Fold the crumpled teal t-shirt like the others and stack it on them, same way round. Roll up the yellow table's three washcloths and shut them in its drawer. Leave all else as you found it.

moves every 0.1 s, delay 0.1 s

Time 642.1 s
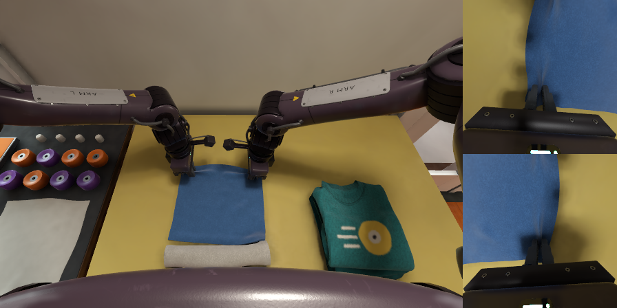C557 R517662330489599501500499600007e579548304 L470661333511599501500501400006e410553298 E500556

L500502499
hold
R501503498499500500500 L500501499
L500501499499500500490
hold
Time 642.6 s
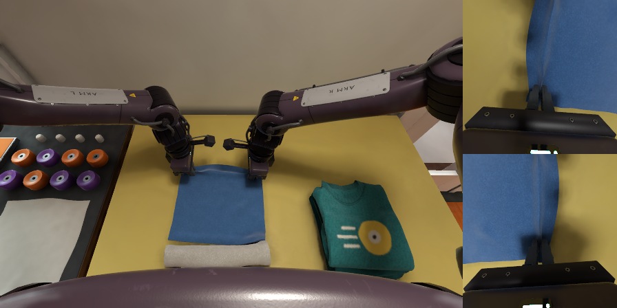C557 R517661330489599500500500600007e579548304 L470661333511599500500500400004e410553298 E500556

hold
hold
hold
L500502499
hold
hold
hold
L500501498
hold
hold
L500502499
hold
hold
L500501499
R501504498
hold
R501503498
L500502499
hold
hold
hold
L500501499
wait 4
L500502499
hold
hold
L500501499
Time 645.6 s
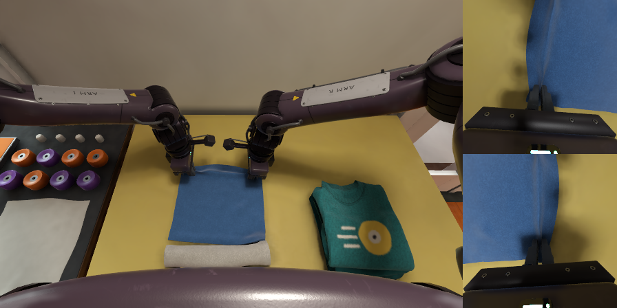C557 R517661330490599500500500600007e579548304 L470661333511599500500500400004e410554298 E500556

hold
hold
hold
hold
L500502499
hold
L500501499
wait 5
L500502499
hold
hold
L500501499
hold
hold
R502485499 L500484500
R502469501 L499467502
R501463507 L500463506501500501500
R501466511 L501466509
R501468514 L501468513500500500500
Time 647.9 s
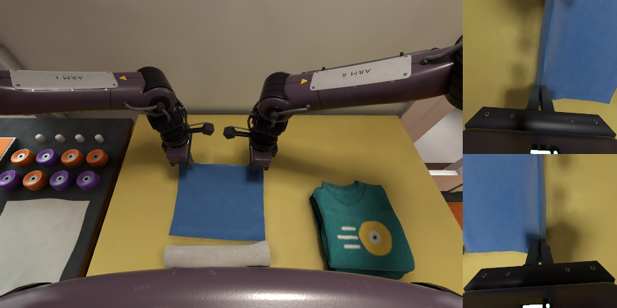C557 R518649332489599500500500600005e582543302 L470649335510600500500500400004e408548296 E500556

R501469515499500500490e495483498 L500469514
R500469514 L500469513e506484501
R500469514 L500468512e507484501
R500468514 L500468512e508485501
R500469514 L501469512
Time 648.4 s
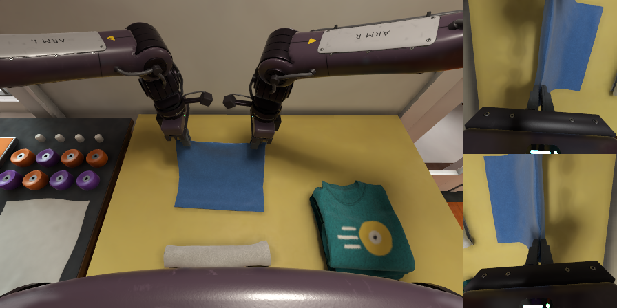C557 R518630342489599499500501600004e581531300 L470629343510599500500500400004e410538296 E500556

R501469516 L501470515
R501471519 L500471516
R500471520 L500470517e518480503
R500471520 L500470518e520477502
R501470520 L501470518e520484503
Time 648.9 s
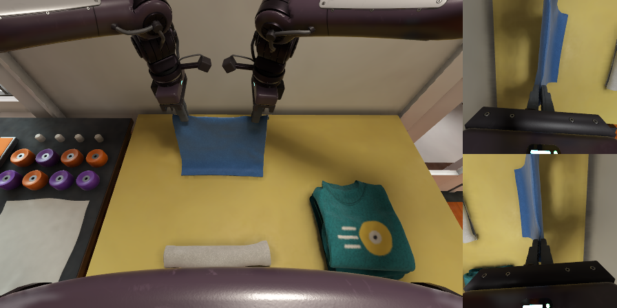C557 R518613352489599499500501600004e575524299 L470613353510599500500500400004e416528296 E500556

R501473516 L500474514e516493504
R500487501502500499500 L500487500502500500500e501499500
R500502484503500499500 L500502484503500501500
R500508476504500500500 L500507476504500500500
R501509475504500501500 L500509475503500500500
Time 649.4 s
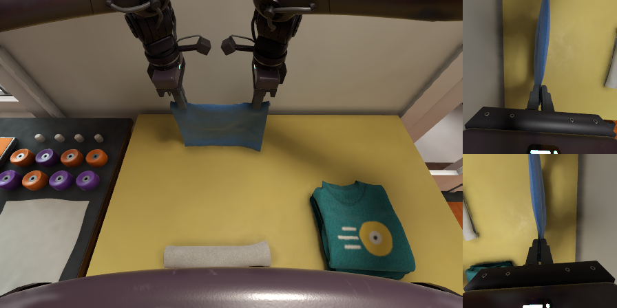C557 R518609351490599504500496600004e578521297 L470608351510599504500504400004e413526294 E500556

R501516474503500500500 L500516474503500500500
R500524474502500500500e512508499 L501523474503500500500
R500526473502500500500e511509500 L500526474503500500500
R500525473503500500500e511510500 L500526473503500500500
R500525472503500500500e509511501 L500526472503500500500
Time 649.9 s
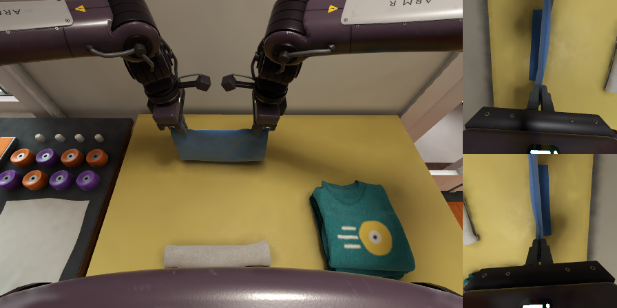C557 R518619339490599508500492600004e585525296 L470619339510599509500509400004e405531291 E500556

R501526472503500500500e507512502 L500525472503500500500
R501525473503500500500e506511502 L500524473503500499500
R501525473503500500500e503513503 L500525473
R500524473e503512503 L500525473502500500500
R500524474502500500500e500512504 L500524473503500500500
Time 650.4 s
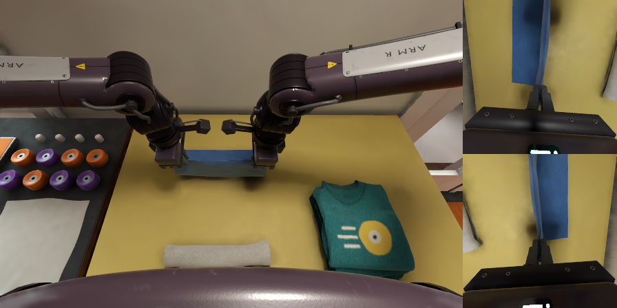C557 R518634324490599514500486599004e589531297 L470633324510598514500514401004e399538289 E500556

R500524473503500500500e498513505 L500524473503500500500
R500524473e498513505 L500523473
R500521475 L500520475
R500517477499500500500 L500518477499500500500
R501515478498500500500 L501516478498500500500
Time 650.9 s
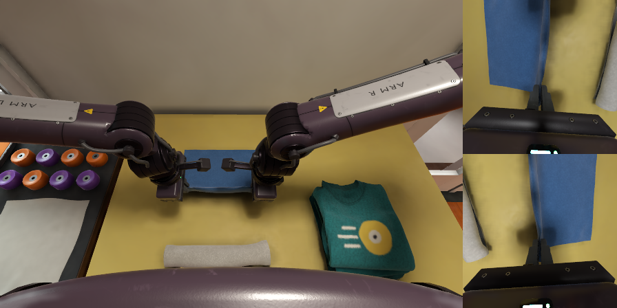C557 R518646310490598516500484599004e587537300 L470646310510598516500517401004e397544288 E500556

R501515479498500500500 L501514479497500500500
R501511483495500500500 L500511484495500500500e503504503
R500507489492500500500 L500507488493500500500
R500505492491500500500 L500504492491500500500
R500504492492500500500 L500504492491500500500
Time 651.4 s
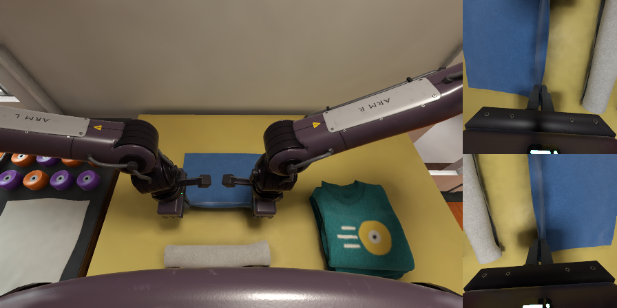C557 R518653301490599504500496600004e587544301 L470653301510599505500505400004e398549290 E500556

R500502495495500500500 L501502495495500500500
hold
L500499498499500501500
hold
R501499499 L500499500500500500500
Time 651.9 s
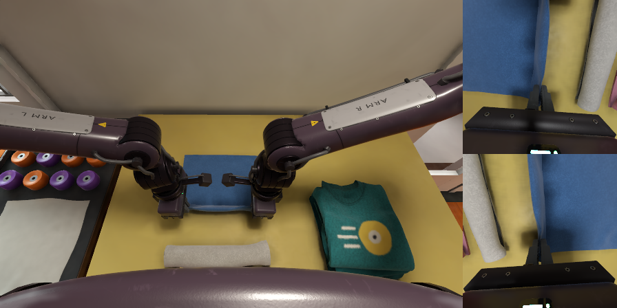C557 R518654300490600500500500600004e587544301 L470654300510600500500500400004e399549291 E500556

hold
hold
R500498501495500501500 L501498501495500500500
R500496504490500501500 L501496503490500500500
R500495505488500501500 L501496505488500499500
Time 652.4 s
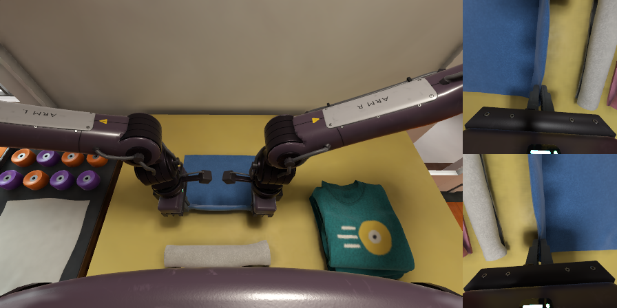C557 R518653301489599493500507600004e588544301 L470653301510599493500493400004e400549291 E500556

R500495505488500500500 L500496505488500499500
R501497505486500500500e492500503 L500498505487500500500
R500499506485500500500 L500499506485500501500e518501513
R500499507484499500500 L500499507484500500500e520500514
R501499507484500500500 L500499507484500500500
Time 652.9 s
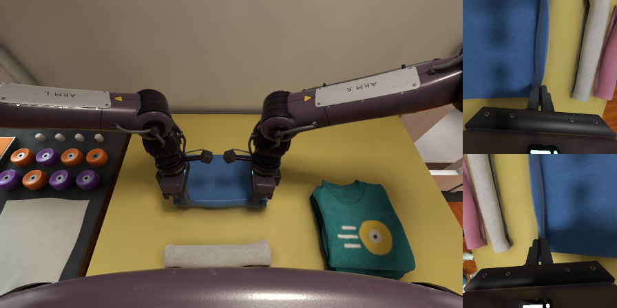C557 R517652305489594466500534594004e583545303 L470652305511594467500467406004e406549296 E500556

R501501506485500500500 L500502506485500500500
R500503505486500500500 L500502506486500500500
R500503505487500500500 L500503505487500500500
R501503505487500500500 L500503505487500501500
R501503505488500500500 L500503505488500501500
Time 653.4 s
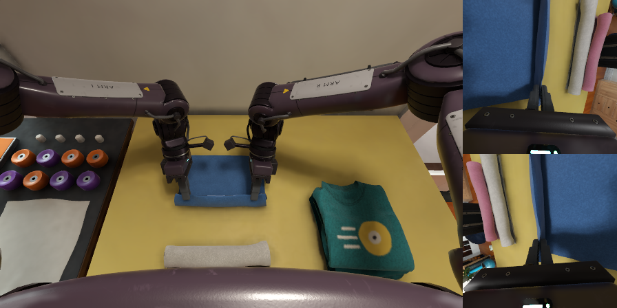C557 R518654308489581443500558582004e571550306 L470654309511581443500443418004e420553302 E500556

R501504505490500500500 L501504504490500500500
R501504504491500499500 L500504503491500500500
R500504504492500499500 L500504503492500500500e536507508
R499505504494500500500 L501504505494500500500e535505504
R500505504 L501504506e527505503
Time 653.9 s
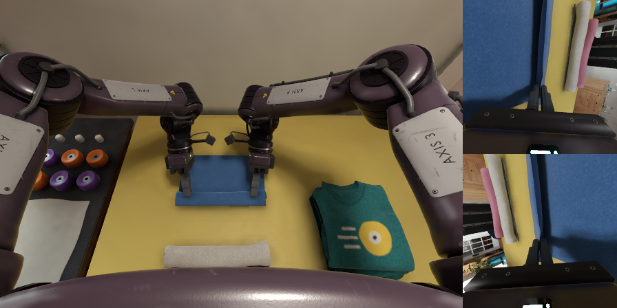C557 R518656311489571431500570572004e559555307 L470656311511572431500431428004e433557305 E500556

R501502502
L500500499
hold
R500500498499500500500
L500500498499500500500
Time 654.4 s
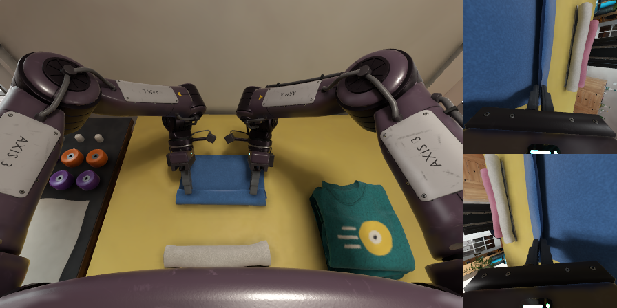C557 R518657313489570430500571571004e554557307 L470657313511571430500430429004e439557306 E500556

hold
hold
L500499497
hold
R500499497
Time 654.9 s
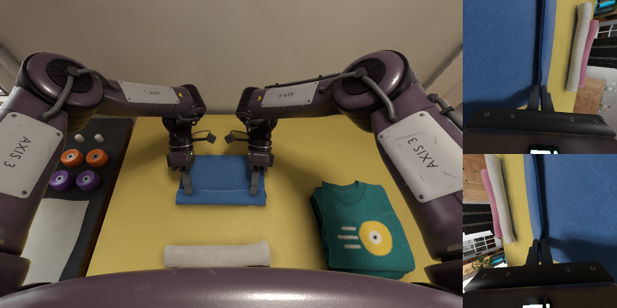C557 R517657313489570429500571570004e554557306 L470657313511570430500429429004e440557306 E500556

hold
hold
R501499498
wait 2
R500500498501500500500 L500500498501500500500
R501501499503500500510 L500500498503501500510
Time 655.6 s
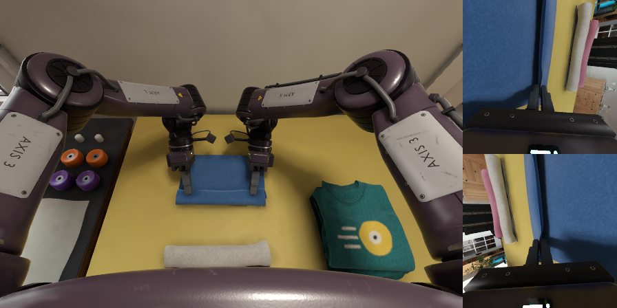C557 R517657313489570430500571571004e554557306 L470657313511570430500429429004e440557306 E500556

R501501499507500500504 L499500497506501500504
R501500498510500500508 L500500497509500500508
R500499498511500500500 L500499498511500500500
R500499499512500500508 L500499499512500500503
R500500500513500500500 L500500500513500500500
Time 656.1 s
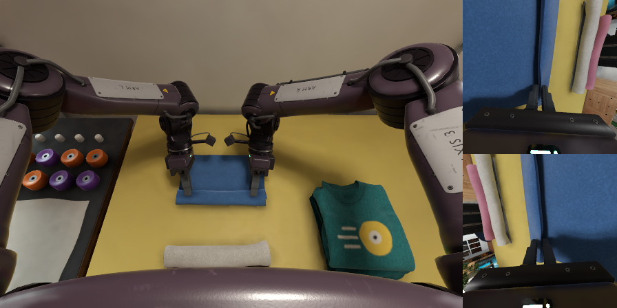C557 R517657313489580442500559581015e564554306 L470657313510580441499441419009e428555304 E500556

R501501500514500500504 L500500500514500500503
R500500500515500500500 L500500500515500500500
R500500501516500500503 L500501500515500500504
R500500501515500500500 L501500501515500500500
R500500501515500500504 L501500501515500500504
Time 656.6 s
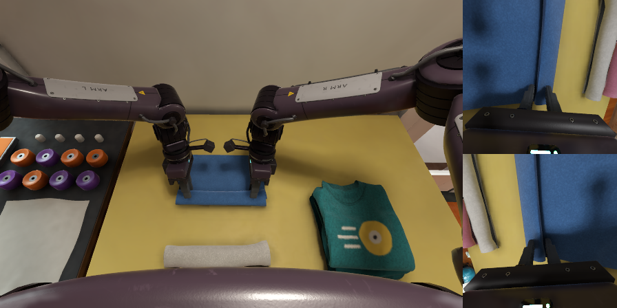C557 R517658314490594469500531595022e579550304 L470658314510594468499468405022e412551299 E500556

R501500501514500500500e511492497 L500500501515500500500
R500500501514500500504 L500500501514500500504
R500500501514500500500 L500499501514500500500
R500499501513500500500 L500499501513500500500
R500497501509500500500 L500498501509500500500e496496497
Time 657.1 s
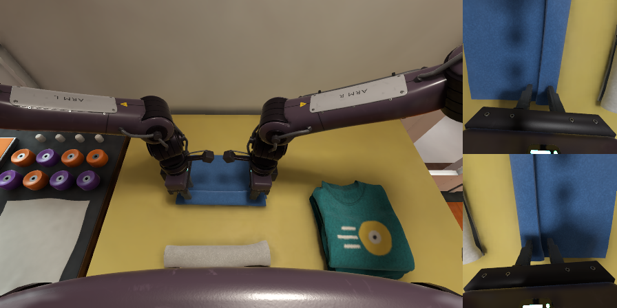C557 R517658315490599495500505600030e584547302 L470658315510599495499495400030e405549295 E500556

R501497501504500500503 L500497501504500500503
R501497501502500500500 L501496501502500500500
R500496501502500500500 L501496501502500500500
R500496500 L500496500
R501496500 L500496500
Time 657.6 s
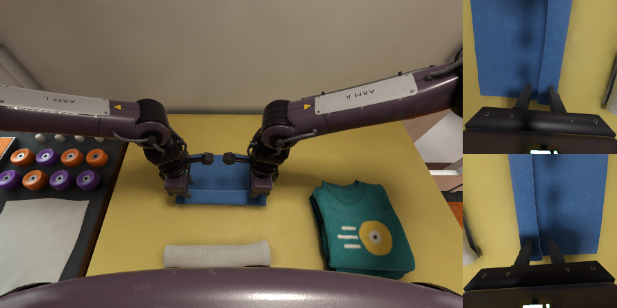C557 R517656316490599500500500600033e585545302 L470656316510600500499500400033e404547294 E500556

R501496500 L500496500
R500496500 L500496500
hold
hold
hold
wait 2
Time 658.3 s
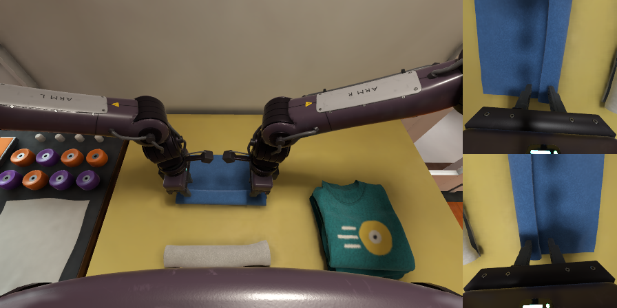C557 R517655316490599500500500600033e585545301 L470655316510600500499500400033e404547294 E500556

R500500500
hold
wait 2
R501496500 L501496500
R501493500 L501493501500499499500
R500492500 L501492502
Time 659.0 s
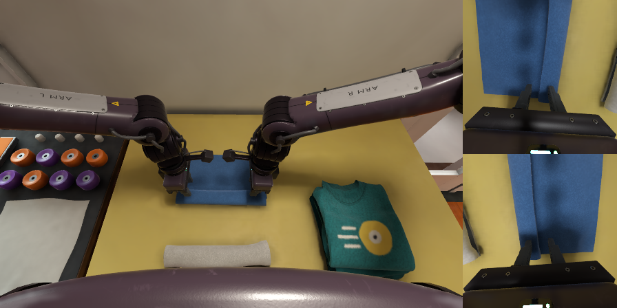C557 R518654317490599500500500600033e585545301 L470654316510599500500500400033e404546294 E500556

R500493502 L500493504
R501495515499500500500e496495501 L500496515
R501498529498500500503e489498504 L501498528499500500500
R500499535498500500500e487501505 L501498535498500500500
R500500534498500501500e486503505 L501499535497500500500
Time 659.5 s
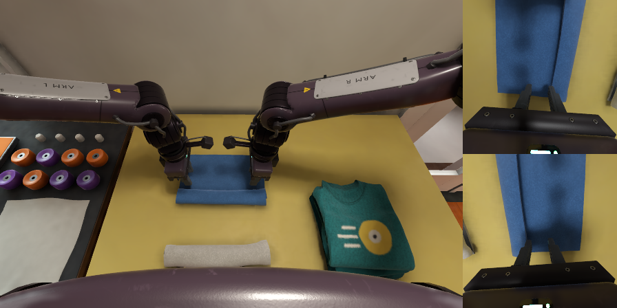C557 R518652326490599498500502600033e584543302 L470652326511599499500499400033e405546295 E500556

R501503532498500500500 L500504532
R500507531498500500500 L500507531499500500500
R500509531498500500500 L500509531498500500500
R500509529498500500500 L500509529498500500500
R501505517 L501505518
